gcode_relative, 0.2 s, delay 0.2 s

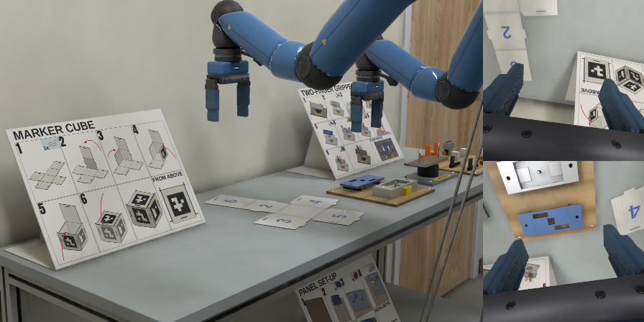R 531 -357 191, 0 0 -100, 0 100 0, 94. L 637 95 264, 0 0 -100, 0 100 0, 94. Base. Camera -443 1314 496, 63 -74 -21, -76 -65 0

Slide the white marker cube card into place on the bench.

M100 (base) 5.2 -23.4 1.4
